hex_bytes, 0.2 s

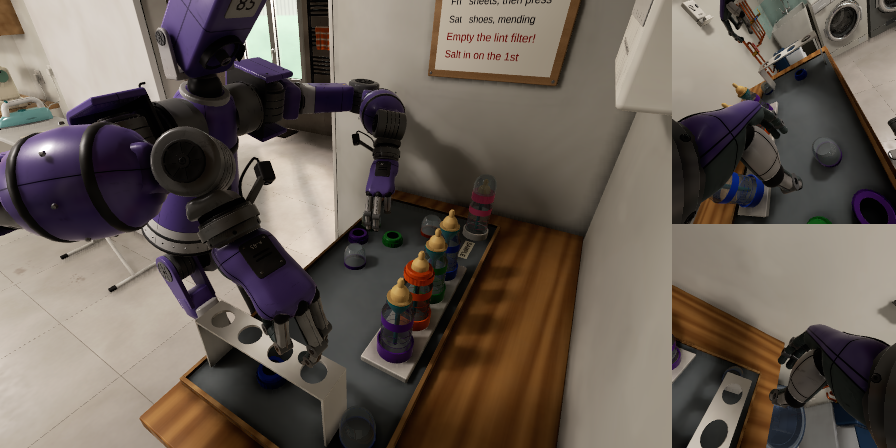R -59 335 288, 1 100 0, 74 0 -68, 42, tips 15 18 124, 24 75 125, 7 75 125, -10 40 66. L 85 450 751, 1 100 -1, 22 1 97, 71, tips 15 -4 124, 24 -90 125, 6 -90 125, -10 -40 66. Base. Camera 1477, -1 53 85, 100 2 0

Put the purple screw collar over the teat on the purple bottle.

800800800800800800904800800800800800800800800800800800800925A139597F480371A421800800800800800800800800800800800800800800800
